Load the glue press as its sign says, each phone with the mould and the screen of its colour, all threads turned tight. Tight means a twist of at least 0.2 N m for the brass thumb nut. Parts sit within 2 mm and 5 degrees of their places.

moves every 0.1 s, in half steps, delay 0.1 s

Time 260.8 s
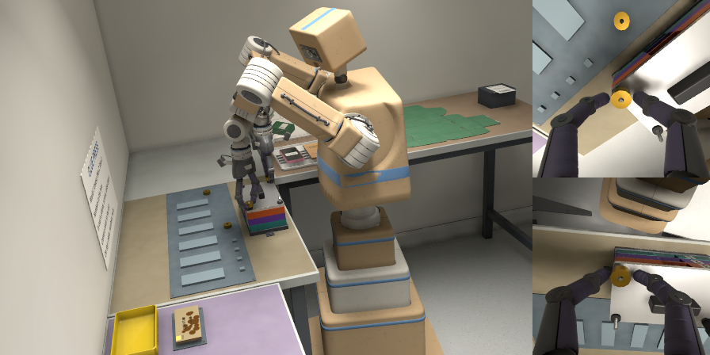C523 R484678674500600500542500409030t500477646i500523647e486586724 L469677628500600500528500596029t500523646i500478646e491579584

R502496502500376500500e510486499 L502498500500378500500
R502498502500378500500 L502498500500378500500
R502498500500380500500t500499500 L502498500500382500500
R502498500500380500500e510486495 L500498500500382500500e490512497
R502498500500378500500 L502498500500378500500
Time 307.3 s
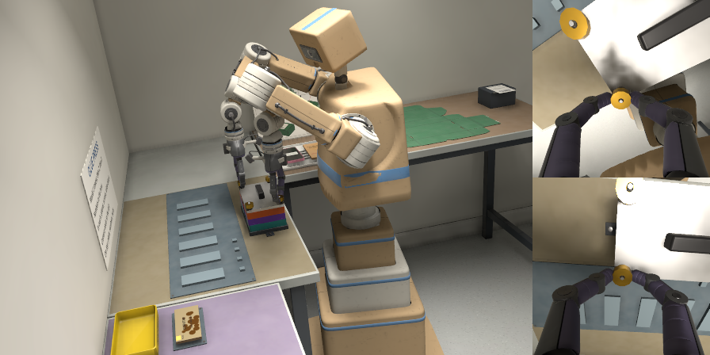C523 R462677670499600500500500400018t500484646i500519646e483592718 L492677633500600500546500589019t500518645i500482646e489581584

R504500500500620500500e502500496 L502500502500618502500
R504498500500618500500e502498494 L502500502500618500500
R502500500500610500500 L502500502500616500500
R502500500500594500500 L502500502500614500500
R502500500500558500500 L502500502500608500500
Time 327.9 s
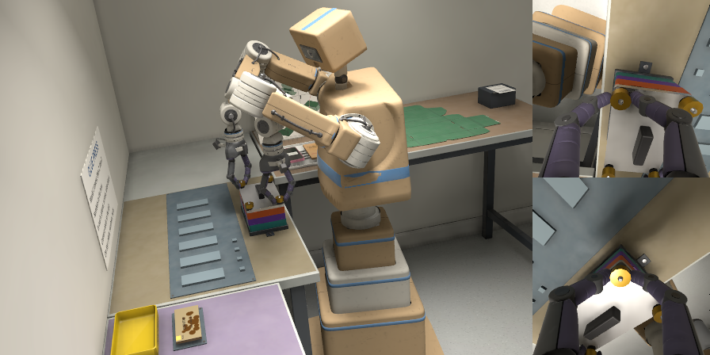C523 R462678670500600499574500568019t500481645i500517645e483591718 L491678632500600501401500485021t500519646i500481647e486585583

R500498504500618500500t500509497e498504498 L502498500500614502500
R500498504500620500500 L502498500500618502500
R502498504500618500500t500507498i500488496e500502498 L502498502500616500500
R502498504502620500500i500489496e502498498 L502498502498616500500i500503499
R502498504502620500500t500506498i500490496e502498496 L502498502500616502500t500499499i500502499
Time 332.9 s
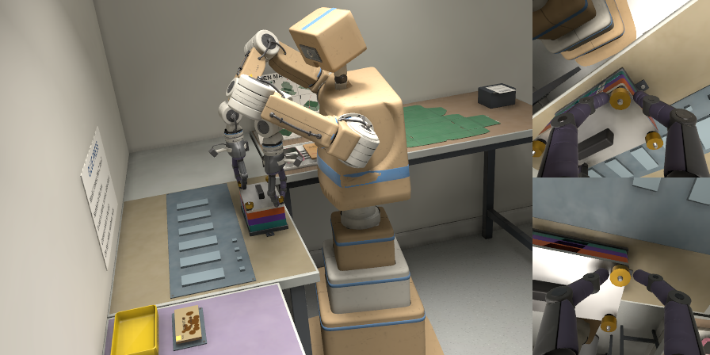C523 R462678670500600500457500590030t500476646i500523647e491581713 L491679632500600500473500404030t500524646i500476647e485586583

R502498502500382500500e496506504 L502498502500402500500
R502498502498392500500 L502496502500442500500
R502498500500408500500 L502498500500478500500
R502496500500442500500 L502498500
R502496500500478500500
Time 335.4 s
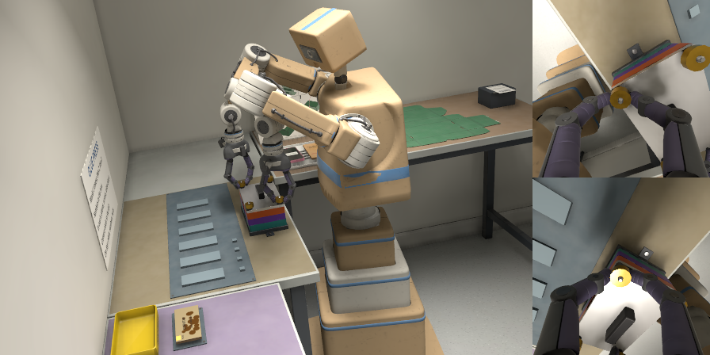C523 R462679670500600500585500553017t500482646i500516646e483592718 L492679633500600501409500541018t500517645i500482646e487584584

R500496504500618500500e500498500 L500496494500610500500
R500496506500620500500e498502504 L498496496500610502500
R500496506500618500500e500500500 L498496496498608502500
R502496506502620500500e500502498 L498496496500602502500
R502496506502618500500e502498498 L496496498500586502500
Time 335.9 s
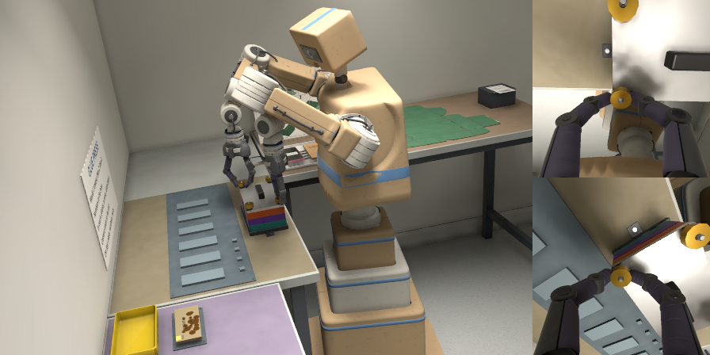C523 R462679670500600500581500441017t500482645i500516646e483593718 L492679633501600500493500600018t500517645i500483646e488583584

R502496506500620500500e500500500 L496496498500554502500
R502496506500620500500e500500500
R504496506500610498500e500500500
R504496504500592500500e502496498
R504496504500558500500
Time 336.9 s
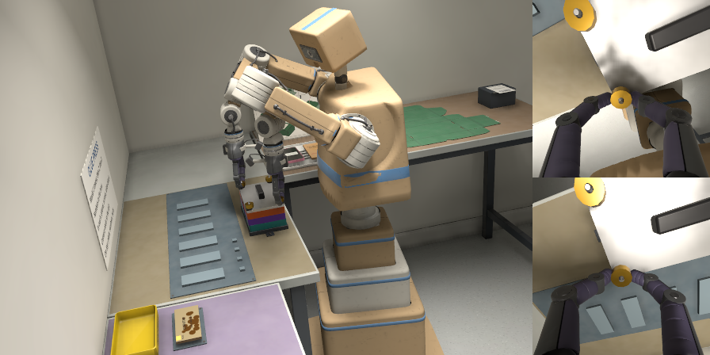C523 R461679670499600500484500401017t500483645i500517646e483593718 L492679632501600500518500598018t500517645i500483646e488582584

hold
hold
hold
hold
hold
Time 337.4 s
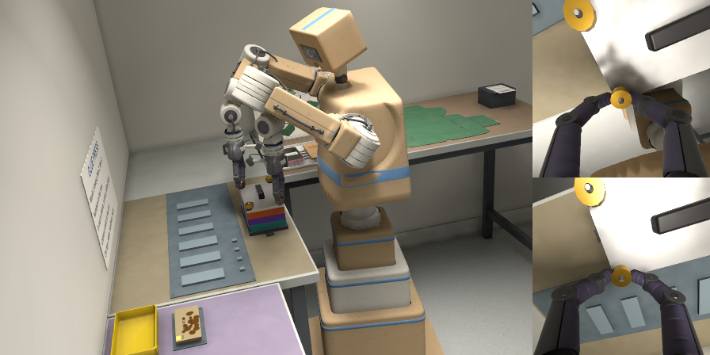C523 R461679670499600500484500401017t500483645i500517646e483593718 L492679632501600500518500598018t500517645i500483646e488582584

hold
hold
hold
hold
hold
R504496502502514500500 L496496500500516502500
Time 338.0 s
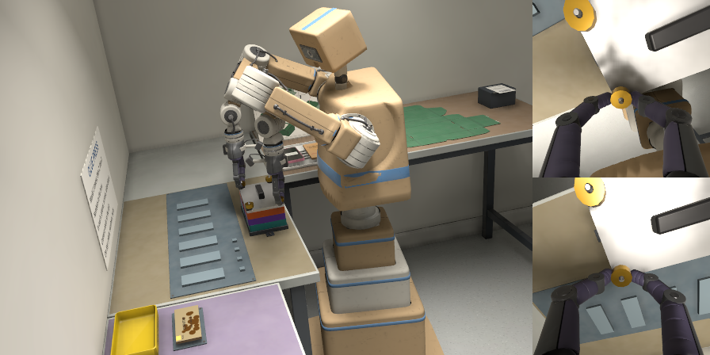C523 R461679670499600500484500401017t500483645i500517646e483593718 L492679632501600500518500598018t500517645i500483646e488582584

R504496502502530500500 L496496500500532502500
R504496500500538500500e502500496 L496496500500538502500
R504496498500536500500e506492496 L496496500500534502500
R504496498500522500500 L496496500500522502500
R504496498500508500500
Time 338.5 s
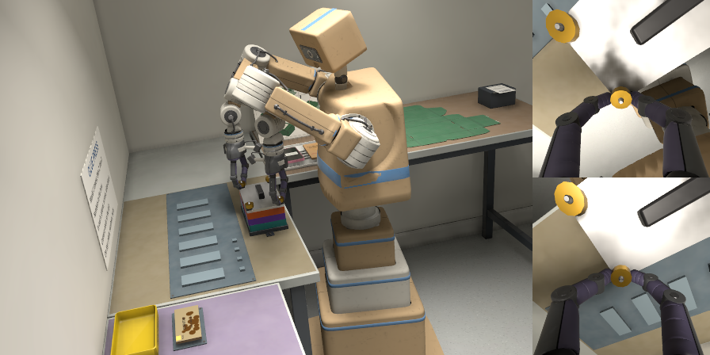C523 R461679670499600500460500408017t500483645i500517646e483592717 L492679632501600500542500591017t500517645i500483646e488582584

L496496502
hold
R504496500500502500500 L496496502500502502500
R504496500500514500500 L496496502500514502500
R504496500500526500500 L496496502500528502500
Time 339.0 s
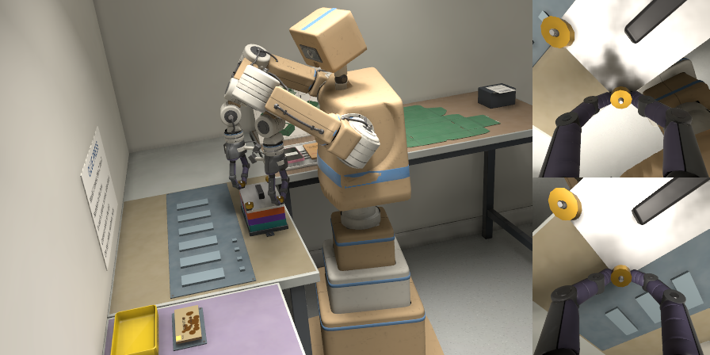C523 R461679670499600501453500412017t500483645i500517646e483592717 L492679632501600500549500587017t500517645i500483646e488582584

R504496500500534500500 L496496502500538502500
R504496498498536500500e500500498 L496496502502540502500
R504496498498536500500 L496496502502540502500
R504496498500532500500e506492496 L496496504500536500500
R502496498500520498500 L498496504500524500500
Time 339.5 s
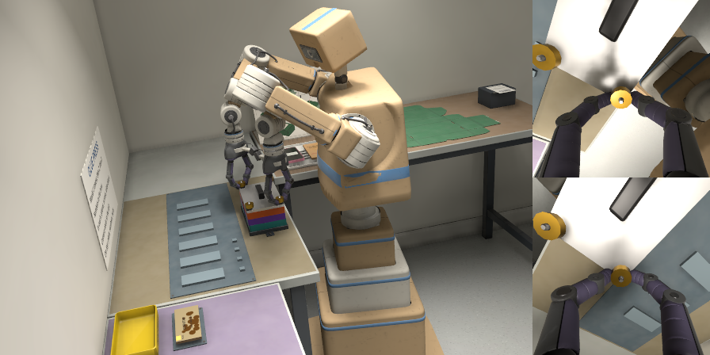C523 R461679670499600500429500429017t500483645i500516646e482593718 L492679632500600500574500567017t500517645i500483646e489582584

hold
hold
hold
hold
R504496498500514500500 L498496504502514502500
R504496498500528500500 L498496504502532502500e504494500
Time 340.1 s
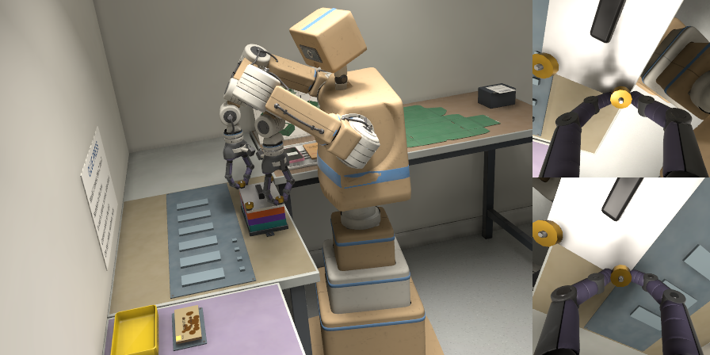C523 R461679670500600501424501435017t500483645i500516646e483592717 L492679632500600499580500561017t500517645i500483646e489582584

R504496498498534500500 L498496504502540502500
R504496498498536502500 L498496506500540500500
R504496498500536500500 L498496506500540500500
R502496498500534500500 L498496506502536500500
R502496498500522500500 L498496506502524502500
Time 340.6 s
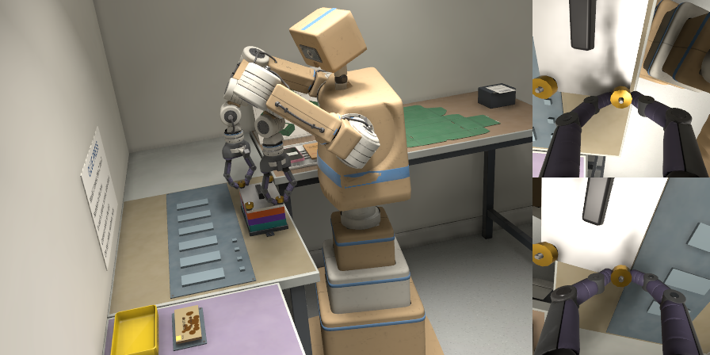C523 R461679670500600501408501462017t500483645i500516646e482594718 L492679632500600499596500530017t500517645i500483646e489581585

hold
hold
R502496498498496500500t500520491i500470485 L500496506502498500500t500480491i500529485
R502496498498492500500t500507497i500489496 L500496506502494500500t500493498i500511497
R502496498498480500500t500499500i500501500 L500496506502480500500t500501500i500499500
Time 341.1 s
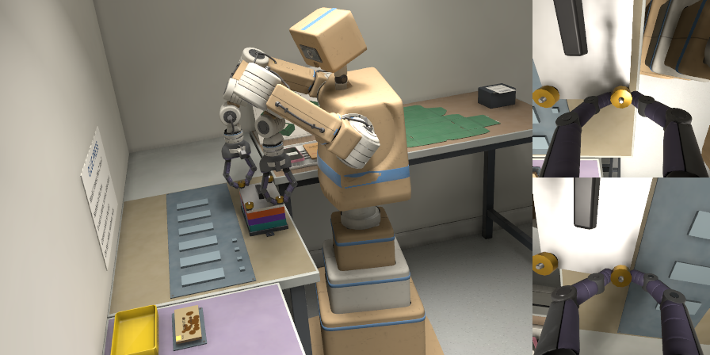C523 R461679670500600501405500468017t500482646i500517646e482595718 L492679632500600500597500523017t500517645i500483646e489581584

R502496500498462500500t500497500i500503500e506488496 L502496506500464500500t500503500i500497500
R504496500500430500500t500496500i500505500 L502498504500432502500t500504500i500496500
R502498502500402500500t500495500i500507500 L502498502500404502500t500502499
R502498500500388500500i500505500 L502498500500392500500i500498500e498504496
R502496500500384500500t500498500 L502498500500390500500
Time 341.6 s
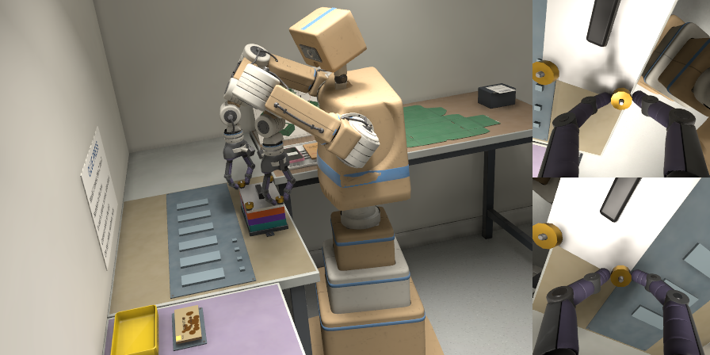C523 R461679670500600500438500422030t500476646i500523647e484591717 L492679632500600500570500571026t500522645i500479646e489582585

R504496500500386500500e516478493 L502498500500390500500i500498500
R504498500500388500500 L502498502500390500500t500501500
R502498502500384500500 L502496502500388500500t500501501
R502498502500384500500 L502496502500388500500t500501501i500499500e498502496
R502498502500388500500 L502498500500392500500t500501501
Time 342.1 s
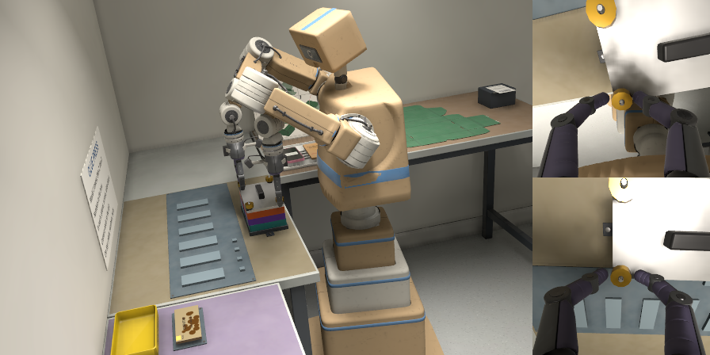C523 R461679670500600501527500404032t500475646i500524646e487586715 L492679632500600500487500599029t500523645i500477646e488583584

R502498502500388500500e517480487 L502498500500392500500
R502498500500384500500 L502498502500388500500t500501500
R502498500500384500500 L502498500500388500500
R502498502500384500500e506496496 L502498500500388500500
R502496502500394500500e498504502 L504498502500396500500
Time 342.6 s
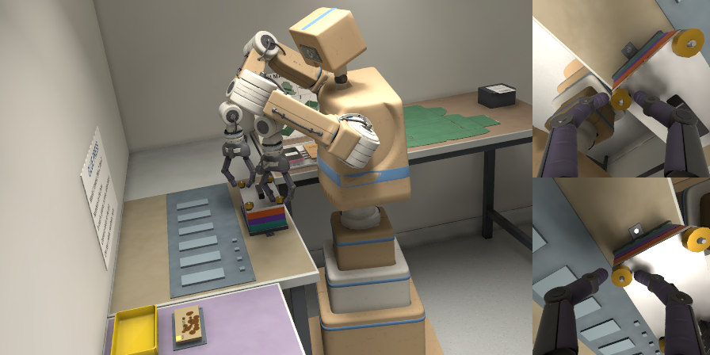C523 R461679670500600500599500485032t500475646i500524646e491581712 L491679632500600501406500534031t500524646i500477646e487585583

R502498502500434500500 L504498502498436500500
hold
L502498500500496500500
R502496500498500500500
hold
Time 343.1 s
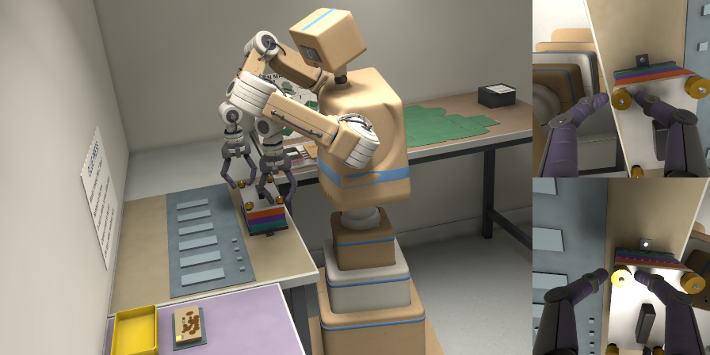C523 R461679670500600500597500524032t500475646i500524646e491582713 L492679632500600500400500496031t500524646i500477646e486585583

hold
L502498502
R504498502t500504499i500493498 L502498504t500496499i500506499
Rt500502500i500498500 Lt500491497i500512496
Rt500505499i500492498 L502498502t500487496i500518494
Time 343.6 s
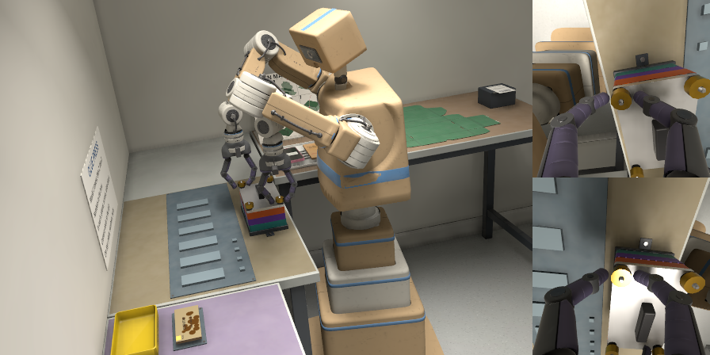C523 R462679670500600500597500524026t500477645i500521646e491581713 L492679633500600500400500496023t500521645i500481645e486585584

Rt500499501i500501501 Lt500502501i500497501
Rt500499501 Lt500504502i500495502
Ri500503501 Lt500505502i500494502
Lt500502501i500497501
Rt500506500i500496500 Lt500496500i500504500
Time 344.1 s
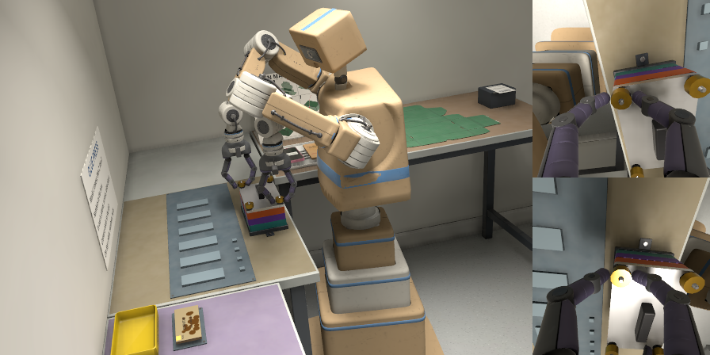C523 R462679670500600500597500524028t500477646i500522646e491581713 L492679633500600500400500496028t500522646i500477647e486585583

Lt500495500
Rt500506500 Lt500495500i500505500
Rt500502499i500499500 Lt500499500i500502500
Rt500511495i500485494 L504498500500498500500t500490496i500515494
Rt500521490i500470486 Lt500480491i500529486
Rt500528486i500462478 L502498500500500500500t500473486i500538478
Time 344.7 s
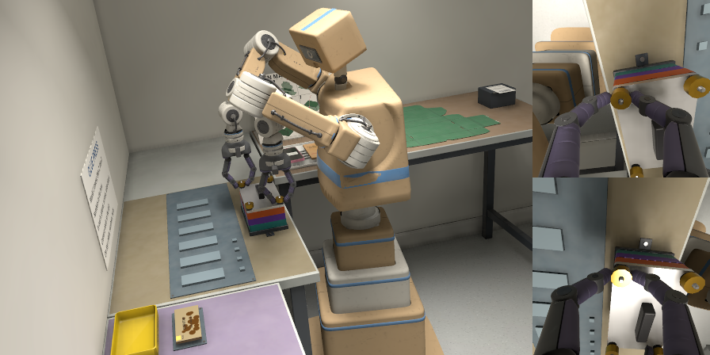C523 R461679670500600500597500524020t500481646i500519646e491581713 L492679633500600500400500495020t500519646i500481647e486585583

Rt500527486
Rt500527486 Lt500473487
Li500537479
R502496500500502500500 L502496502500502500500t500474487
R502496500500516500500 L504498502500514500500
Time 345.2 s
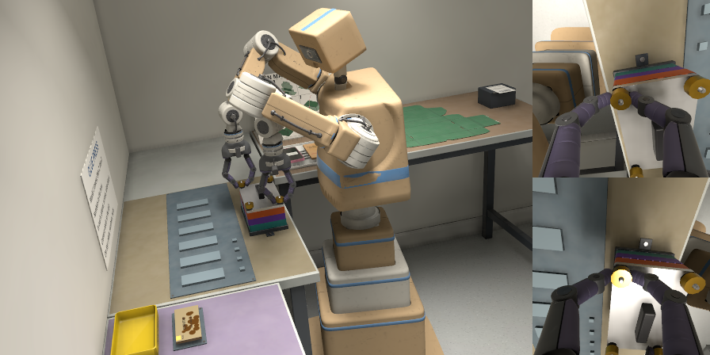C523 R461679670500600500597500524017t500483645i500517646e491582713 L491679632500600500400500496017t500517645i500483646e486585583

R502496500500530500500 L504498500500528500500e502496502
R502496502500538502500 L502496500500536500500
R504496500500540502500 L502496502500538500500
R502496500500540500500 L504498502500538500500
R502496500500538500500 L504498500500536500500
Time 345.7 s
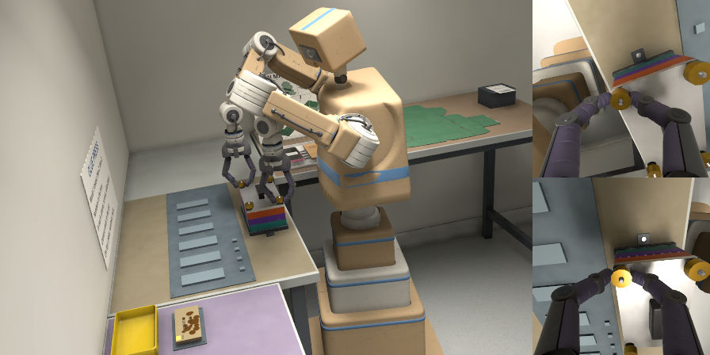C523 R461679670500600500600500499017t500483645i500517646e490583714 L491679633500600500402500519017t500517645i500483646e487584584

R502496502500524500500 L502496500500522500500
hold
hold
hold
hold
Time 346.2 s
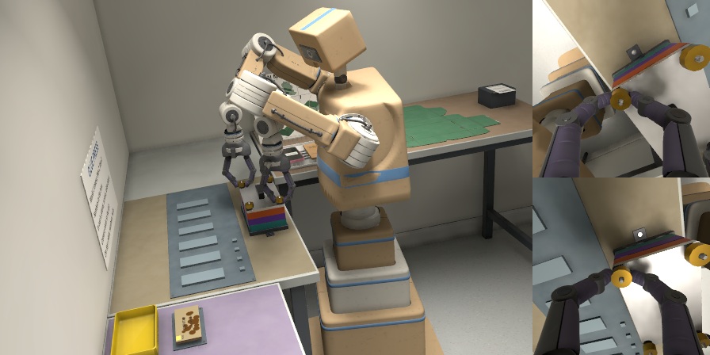C523 R461679670500600500598500482017t500483645i500517646e489584715 L491679633501600500406500535017t500517645i500483646e487584584

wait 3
R502494500500516500500 L502496500500516502500
R502494500500532500500 L504496500500532502500
R502496500500538500500 L504496500500540500500
R502496500500540500500 L504496500500540500500
R502496500500540502500 L504496500500540500500
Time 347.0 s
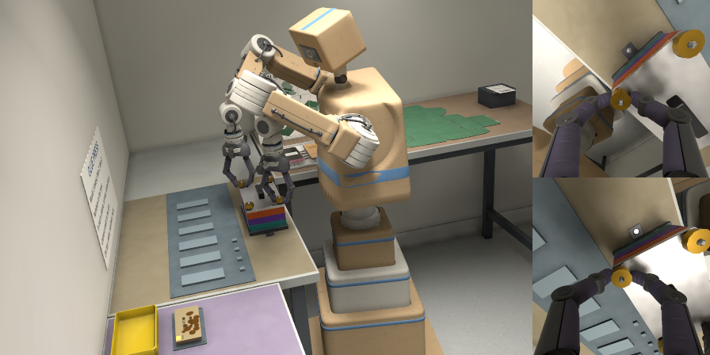C523 R461679670500600500592500461018t500483645i500517646e488585715 L491679632500600500416500554017t500517645i500483646e487584584

R502496500500538502500 L504496500500538500500e504494500
R502496500500524500500 L504496500500526500500
R502496500500512500500
hold
hold
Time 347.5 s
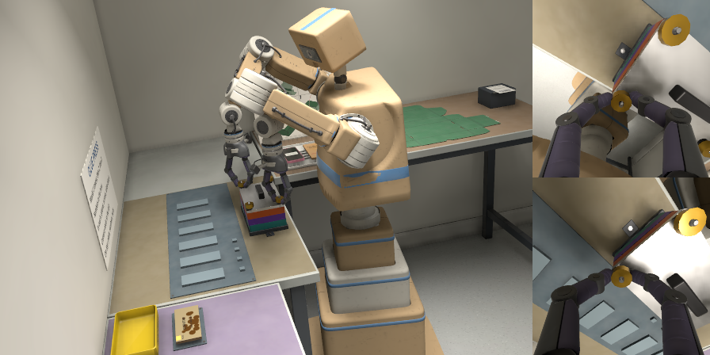C523 R461679670500600500582500443018t500483645i500517646e487586716 L491679632500600500429500570017t500517645i500483646e487583583

R502496500500500500500t500521491i500470485 Lt500479491i500529486
Rt500507497i500489496 Lt500493497i500510496
R502494500500500500500t500499500i500501500 Lt500501500i500499500
R502490500t500497500i500503500 L506498504500502500500t500503500i500497500
R502484500498500502500t500496500i500504500 L504498504500504500500t500503500i500496500
